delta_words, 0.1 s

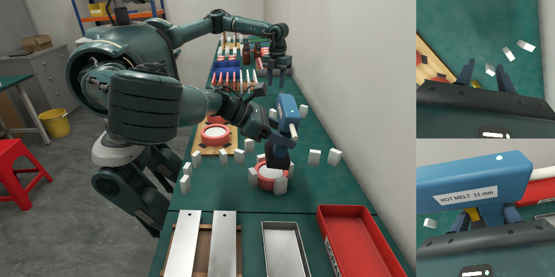R 176 336 527, 86 50 -9, -10 0 -99, 59. L 261 373 1011, 1 100 -1, 72 -1 -70, 45. Base. Camera 513, -4 52 85, 100 8 0

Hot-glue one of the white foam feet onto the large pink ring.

R left 1 up 1 tipaway 0 close 2 L right 35 down 13 near 23 cw 20
